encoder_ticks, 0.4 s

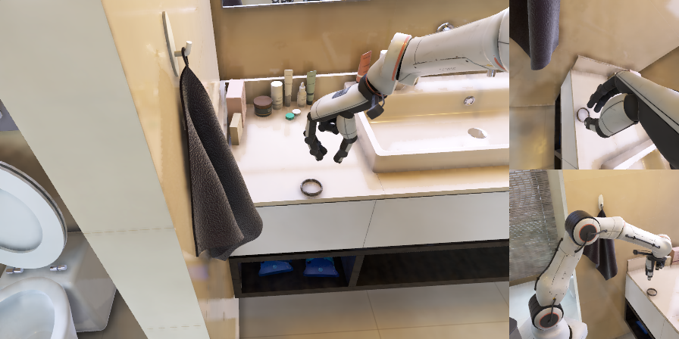R joints 40 25 96 24 52 -89, 596 -314 985, -7 -1 -100, 98 19 -7, 23, tips 22 44 176, 33 88 178, 9 88 178, -14 57 94, -31 55 85. Torso joints 533. Camera 257 294 1572, 52 -52 -68, -74 -68 -4
2504,2328,3138,2324,2635,1040,23,22,44,176,33,88,178,9,88,178,-14,57,94,-31,55,85,533

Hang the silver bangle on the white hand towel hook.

2515,2427,3081,2386,2600,968,23,22,44,176,33,89,177,9,89,177,-14,58,94,-30,56,85,533
